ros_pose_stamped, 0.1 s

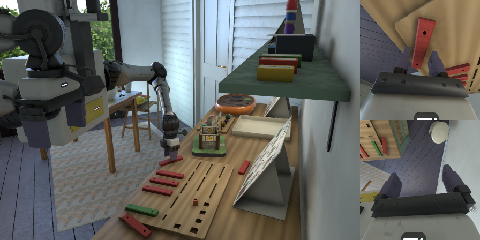R 312 -413 501, 0 0 -100, 0 -100 0, 94. L 268 376 52, 0 0 -100, 75 -66 0, 44. Base. Camera 664 -821 690, -26 91 -34, 96 27 -2
right_pose: {position: {x: 0.3118, y: -0.4133, z: 0.5009}, orientation: {x: 1.000, y: 0.000, z: 0.000, w: 0.000}}
right_gripper: {position: 0.0940}
left_pose: {position: {x: 0.2676, y: 0.3757, z: 0.0522}, orientation: {x: -0.912, y: -0.411, z: 0.000, w: 0.001}}
left_gripper: {position: 0.0435}
base: {forward: 0.0000, left: 0.0000, turn_left: 0.000}

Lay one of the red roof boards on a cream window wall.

right_pose: {position: {x: 0.3119, y: -0.4134, z: 0.5010}, orientation: {x: 1.000, y: 0.000, z: 0.000, w: 0.000}}
left_pose: {position: {x: 0.2676, y: 0.3757, z: 0.0402}, orientation: {x: -0.912, y: -0.411, z: 0.000, w: 0.001}}
base: {forward: -0.0001, left: 0.0000, turn_left: 0.000}
